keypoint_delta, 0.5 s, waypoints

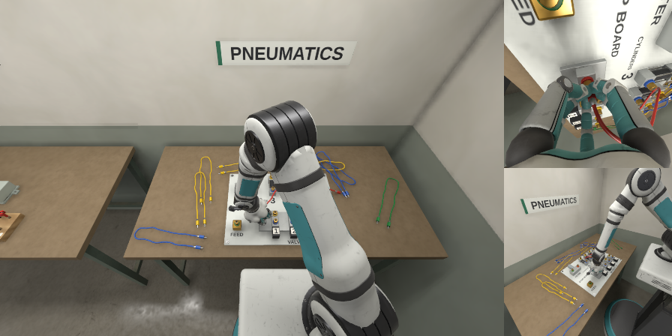R 42 859 435, 27 95 18, 82 -33 47, 6, tips 0 -2 138, 8 1 143, 10 11 144, -11 10 142, -9 0 143. Base. Camera 934, 0 77 64, 100 0 0

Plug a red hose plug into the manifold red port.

R499500501479509486523492512t500520481i458510451m472465454r527468459l542511452 B500500500
